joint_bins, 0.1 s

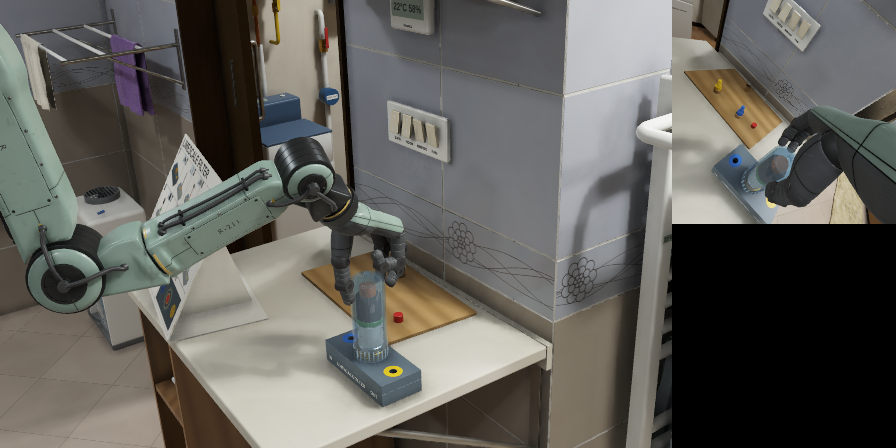R joints 21 4 110 21 -82 -32, 564 -90 172, 1 0 -100, 97 25 0, 62, tips 19 15 149, 31 96 150, 8 97 150, -14 49 80. Torso joints 838. Base. Camera 6 -1056 753, 43 81 -39, 87 -49 -7

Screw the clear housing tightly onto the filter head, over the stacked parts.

132 136 118 142 115 100 138 128 128 128 128 128 128 128 128 128 128 128 128 128 128 128 128
